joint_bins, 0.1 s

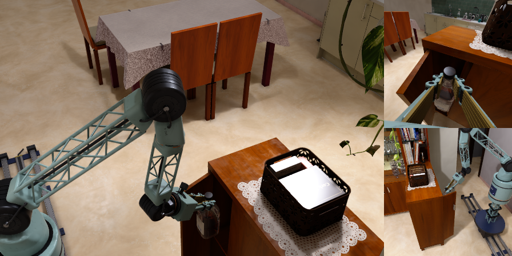R joints 18 50 142 -31 -64 -8, 739 -65 1009, 77 24 -59, 29 -96 0, 29. Torso joints 265. Camera 166 -1056 2344, 35 69 -63, 89 -45 0

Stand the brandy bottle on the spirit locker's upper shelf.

128 138 126 130 122 124 0 128
